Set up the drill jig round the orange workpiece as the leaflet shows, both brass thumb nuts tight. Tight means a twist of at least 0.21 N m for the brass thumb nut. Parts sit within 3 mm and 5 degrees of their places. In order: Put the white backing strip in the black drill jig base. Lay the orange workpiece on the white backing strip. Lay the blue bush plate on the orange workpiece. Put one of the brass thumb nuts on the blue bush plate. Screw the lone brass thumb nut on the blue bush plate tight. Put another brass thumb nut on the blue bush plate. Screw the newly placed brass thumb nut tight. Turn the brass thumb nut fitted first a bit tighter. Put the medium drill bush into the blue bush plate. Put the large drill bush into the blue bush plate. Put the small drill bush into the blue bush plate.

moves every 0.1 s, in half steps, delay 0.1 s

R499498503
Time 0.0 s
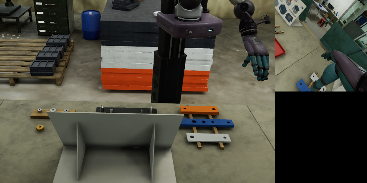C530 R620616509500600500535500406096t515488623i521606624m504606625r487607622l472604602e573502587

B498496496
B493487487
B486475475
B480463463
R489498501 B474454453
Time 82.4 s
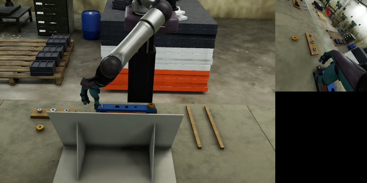C530 R455664512501600500419501558048t514515624i523578625m506578625r490540566l478539559e529575562

R378496470499382501500
R378498470499382501500
R376498472497382503500
R379500472497382503500
R386502473497388503500
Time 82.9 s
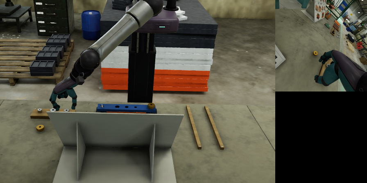C530 R429664505502600501402502479048t514515624i523578625m506578625r490540566l478539559e509562562

R394504474496396501500
R409516474494412503500
R426538477493430501500
R449556485494454503500
R473562492496474501500
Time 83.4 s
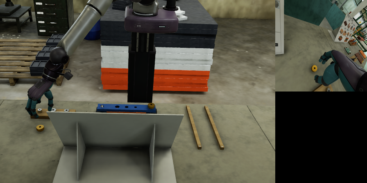C530 R410669501500600502435502424048t514515624i523578625m506578625r490540566l478539559e468563576

R493548496
R503528500
hold
hold
R503500500
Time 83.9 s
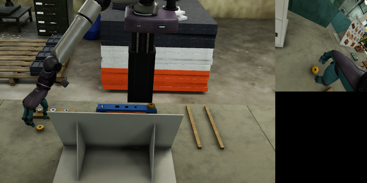C530 R407677500500600500441500419048t514515624i523578625m506578625r490540566l478539559e464569578

hold
hold
R506514503t501502500
R508530503t501507500i500498500m500498500r500500499
R510542504t500501500i501500500m501500500r500501500
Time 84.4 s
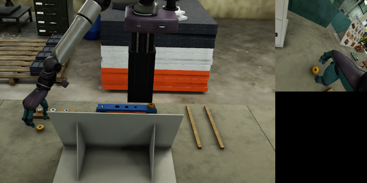C530 R407678500500600500441500419047t515516624i523578625m506578625r490540566l478539559e464571578

R507540502t500506499i500497500m500497499r500500499l500500499
R504528502t500498500i500499500m500499500r500500501l501500500
hold
hold
Rt500505500i500495500m500495500
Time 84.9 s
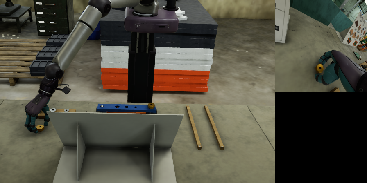C530 R408685500500600500441500419042t515518624i524576625m506576625r490540566l479539559e464577577

Rt500512500i500489500m500488500
Rt500511500i500489500
Rt500504500i500498500m500498500r500500499
Rt501509497i499498499m500498498r500500497l500500498
Rt501516495i499496498m500494497
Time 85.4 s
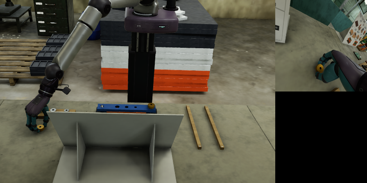C530 R408685500500600500441500419027t515526625i524568625m506568626r490540566l479539559e464577577

Rt501516495i499493498r500500497l500500497
Rt501515496i499491498m500490497r500500497
Rt500509498i500494499m500493498r500500497l501501498
Rr500500497l501501498
Rr500500497l501501498
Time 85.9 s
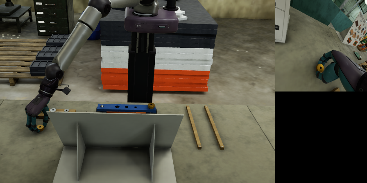C530 R408685500500600500441500419025t515528624i524567625m507568625r490540562l479540556e464577577

Rl500500498
Rt500511497r500501497l500500498
hold
Rl500501498
R504496502
R506496503r499501499
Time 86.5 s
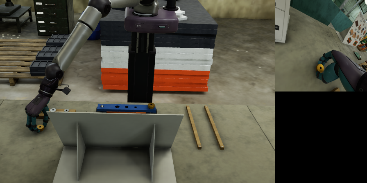C530 R408685500500600500441500419025t515528624i524567625m507568625r490541557l479541552e464577577

hold
hold
Rt501511497r500501499l500501499
hold
hold
R501472501
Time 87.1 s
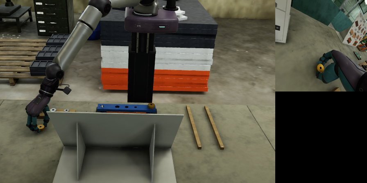C530 R409685500500600500441500419025t515528624i524567625m507568625r490542556l478542551e464576577

R503444503
R508406506499490499500
R521386513499474499500i499495499r500501500
R542398524500444500500t501513497i499494499m499492498
R563422531500418500500t502516495i499493498m499491497
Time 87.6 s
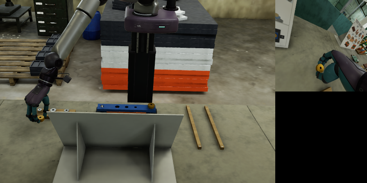C530 R412669501500600500452500412025t515528624i524567625m506568625r490543556l478542551e459559583

R578454536500398500500
R583470537499386499500t502517495i499491498m500490497
R585484540497380500500
R587490542497380500500
R588494543499380499500
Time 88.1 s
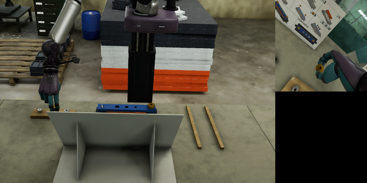C530 R428663509499600501527501404024t516528624i524566625m506568625r490543556l478542551e442561603

R588498543499380499500
R588500546500380497500
R588500546500378497500
R590498544500378497500
R590500544501380499500
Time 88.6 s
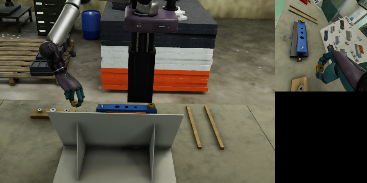C530 R446663517499600499591500458024t516528624i524566625m506568625r490543556l478542551e442570600

R590500544501380499500
R591500546501380499500
R588502546501382499500t500517495
R585504543503388500500
R567516535503410500500
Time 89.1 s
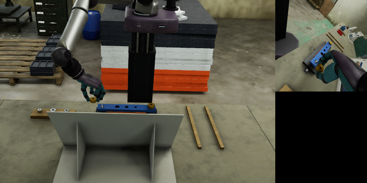C530 R464663526500600499592500539024t515528624i524566625m506568625r490543556l478542551e452570589

R546530522503438500500
R525530515
R511520509500486500500
R504506504
hold
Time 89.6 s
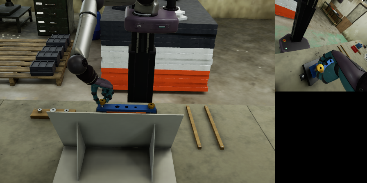C530 R470668529500600500578500563024t515528624i524566625m506568625r490543556l478542551e456572584

hold
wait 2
R500502503
R497504503
R497506503
R499506501
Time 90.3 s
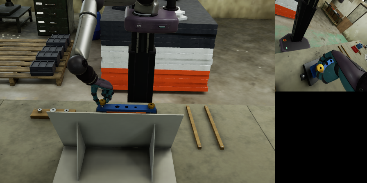C530 R469669529500600500578500563024t515528624i524566625m506568625r490543556l478542551e456572584

R500506500
R501506501
R501506501
R501506504
hold
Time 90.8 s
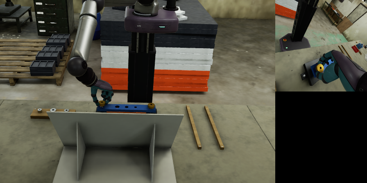C530 R469670529500600500578500563024t515528624i524566625m506568625r490543556l478542551e457574584

R501500501
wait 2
R501500501500524500500e481506518
R500500503500554500500
R501500504500594500500
R501500504500626500500
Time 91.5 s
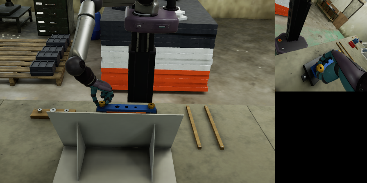C530 R469670529500600500591500542024t514528624i524566625m506568625r490543556l478542551e452573588

R503500503500646500500t503517496m500490496
R503498503500656500500
R503498503499658499500
R503500503499660499500
R503500503499658499500
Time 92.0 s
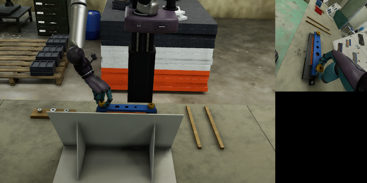C530 R470670529500600501580500441024t515527624i524565625m507567625r490543556l478542551e440560607

R504500502499658499500
R504500502499658499500
R503498503499658501500e594420410
R501498501500658503500
R500500503501656504500e614468391
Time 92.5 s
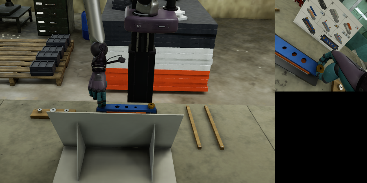C530 R470670528502600500481500402024t514526625i524564625m507567625r490543556l478542551e452543597

R500500503501656504500t505520494i498494498
R500500503503656503500e585518416
R501500501501658501500
R501500501503658500500
R501500501503658500500t502519495m499492498
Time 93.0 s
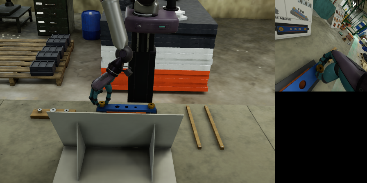C530 R470671528500600499403500475024t516526625i523565625m507566625r490543556l478542551e469546580

R501500501503656500500
R501500501501656499500e512586466
R501500501501656499500
R501500501500658497500
R501500501500658497500
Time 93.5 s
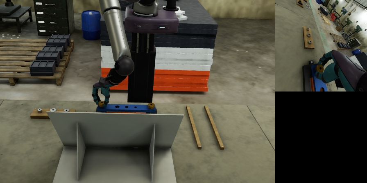C530 R470670528499600499435500576024t516527625i523565625m506566625r490543556l478542551e472561574

R501500501500658497500
R500500503500656497500
R500500503500656497500t501519495
R499500501500652500500
R499500501501630499500e428530552
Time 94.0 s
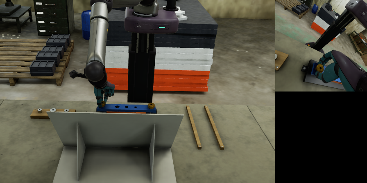C530 R469671529500600500540500591024t516527625i523566625m506567625r490543556l478542551e464574578

R500500503500602500500e431528558
R500500503499564499500
hold
R500500500
hold
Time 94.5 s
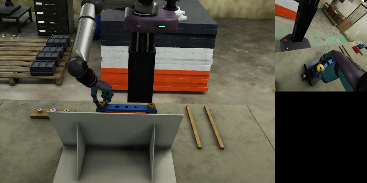C530 R469671529500600500578500563024t515527625i523566625m506567626r490543556l478542551e455578585

hold
Rt501514496i500494498m500493497
Rt500504499i500498499m500497499
Rt500499500i500501500m500501500
Rt500496500i499503500m500503500
Rt500495500i499504500m500504500
hold
Ri500502500
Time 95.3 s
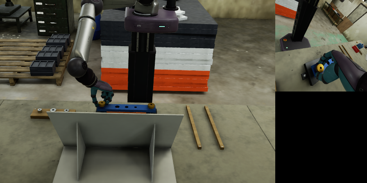C530 R469671529500600500578500563034t515522625i523571625m506572626r490543556l478542551e455578586

Rm500499500r500498503l500498503
R503498503500496500500t500496500i501504500m500503500r500497504l500499503
R501498501500476500500r500498506l501498506
R501498501500448500500l501499503
R503500500500408500500
R503500500500376500500r500500502l500500502
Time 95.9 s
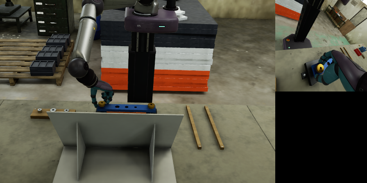C530 R469671529500600500566500575041t514519624i524575625m506575626r490540562l479540556e459578582

R506498500500354503500r500500502
R504496499500346503500r500500502
R504496502500344503500r500500502l500500502
R501496501501344501500r500500502
R503496503501342501500
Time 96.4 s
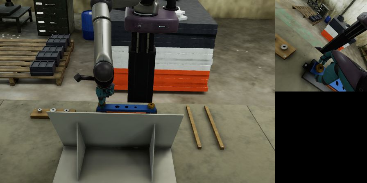C530 R470671528500600499469501595042t514518624i524575625m506575626r490540565l478540558e468569575

R503496503501342501500l501499501
R504498504501342501500
R504498504499344501500
R504498504500344500500
R503498506500344500500
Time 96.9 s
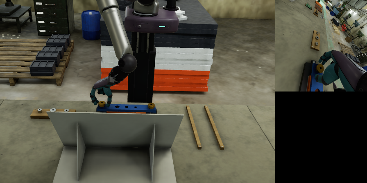C530 R470671528500600500401500512042t514518624i524575625m506575626r490540566l479539560e466552579

R503498506500344500500e462440556
R501498507500344500500
R501498507499346499500e430472581
R501498507499344499500
R501500507499344499500
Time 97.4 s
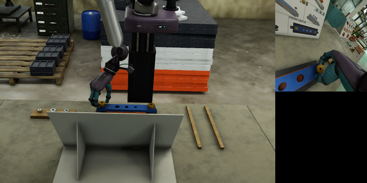C530 R470671528500600500445500416042t515518624i524575625m506575626r490540566l479539560e456543592

R498500507499344499500
R496500507500344500500
R493498507500344500500e426586571
R489498505499346499500e451596536
R490498504499346499500e480594494
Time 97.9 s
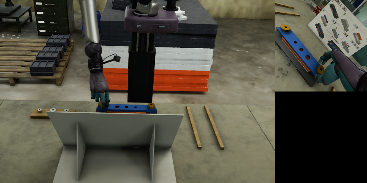C530 R471671529499600501553501415042t515518624i524575625m506575626r490540566l479539560e441555607

R493498501500346497500e510592452
R494498500500344497500
R497498500501344499500
R499496499501350499500t501501500m501499500
R501496499501370499500t501506499i500498500m500497499r500500499l500500499
